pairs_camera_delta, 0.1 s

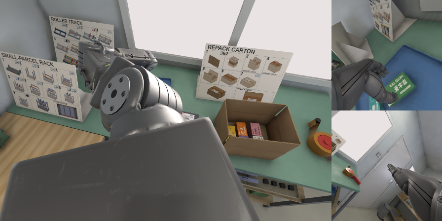R 526 496 243, 46 5 89, 55 -80 -25, 25, tips 47 87 63, 22 121 82, 4 129 85, -15 122 82, -34 104 71. L -147 -143 890, 14 58 81, 96 12 -25, 51, tips 13 -7 105, 17 -71 105, 3 -71 105, -11 -72 102, -24 -73 92. Base. Head 75 57. Camera 1576, 0 -55 -84

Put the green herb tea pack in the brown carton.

R: position x=+0 y=+0 z=+0 grip=-1 thumb thumb_x=+0 thumb_y=+0 thumb_z=+0 index index_x=+0 index_y=+0 index_z=+0 ring ring_x=-1 ring_y=-1 ring_z=+0 | L: position x=-1 y=+6 z=+6 rotation rx=+0.0 ry=-0.3 rz=-0.4 grip=+4 thumb thumb_x=+0 thumb_y=+3 thumb_z=+0 index index_x=+0 index_y=-3 index_z=+0 middle middle_x=+0 middle_y=-4 middle_z=+0 ring ring_x=+0 ring_y=-3 ring_z=+0 little little_x=+1 little_y=-1 little_z=+0 | base forward=+0 left=+0 turn_left=+0.0
